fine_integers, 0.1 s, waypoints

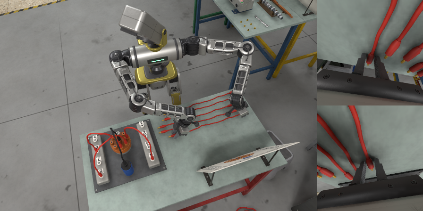R 431 17 17, 4 -42 -91, 100 10 0, 24. L 384 469 16, -5 42 -91, -99 -11 0, 24. Base. Camera 1045 -122 1275, -56 6 -83, 20 98 -7
43123,1709,1667,18699,20675,-4194,2414,38420,46855,1621,-20946,18817,4646,2413,0,0,0

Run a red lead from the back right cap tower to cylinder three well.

43122,1706,1659,18666,20797,-4057,14,38440,46837,1732,-20944,18836,4574,13,-44,9,-3
